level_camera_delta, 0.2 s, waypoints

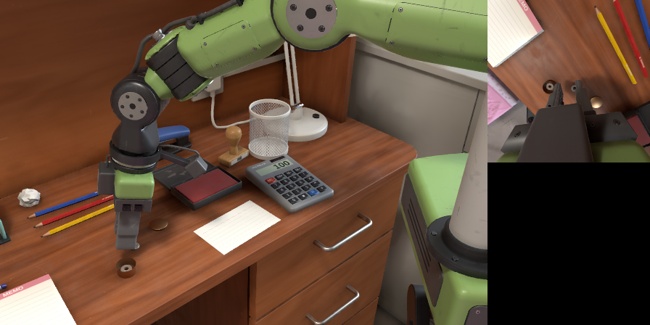R -176 488 584, -20 98 -6, -26 1 97, 27. Camera 1285, 0 53 85, 100 0 0

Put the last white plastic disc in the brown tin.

R500503510
